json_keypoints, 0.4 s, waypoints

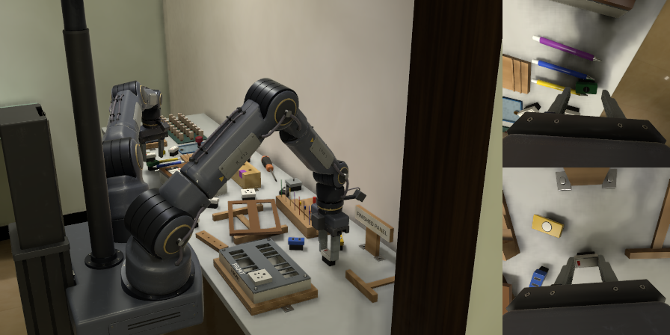R 533 -76 794, 0 0 -100, 5 -100 0, 43. L 298 804 813, -3 9 -100, -97 -23 1, 59. Base. Camera -200 -1285 1576, 37 86 -36, 92 -40 -2
{"right": {"points": [533.1, -76.0, 913.6, 531.6, -45.0, 793.5, 534.6, -108.0, 793.8]}, "left": {"points": [301.6, 792.7, 932.5, 259.7, 794.7, 813.3, 336.8, 813.3, 812.9]}, "base": [0.0, 0.0, 0.000]}

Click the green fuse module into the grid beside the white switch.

{"right": {"points": [530.6, -76.9, 935.0, 531.5, -50.8, 814.9, 529.6, -103.8, 815.1]}, "base": [-0.1, 0.2, 0.000]}
